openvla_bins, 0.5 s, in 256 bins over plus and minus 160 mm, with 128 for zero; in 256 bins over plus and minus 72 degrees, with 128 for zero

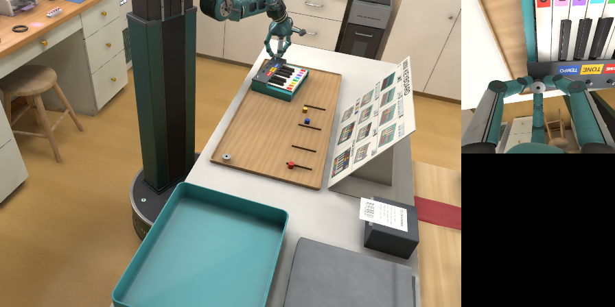R 191 -408 1595, -6 75 66, -86 30 -42, 23, tips 0 -19 153, 17 10 153, -18 10 152. Base. Camera 1575, 7 -75 -65

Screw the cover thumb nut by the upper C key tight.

128 129 128 126 145 144 9 128 138 123 115 120 120 141 120 120 128 128 128
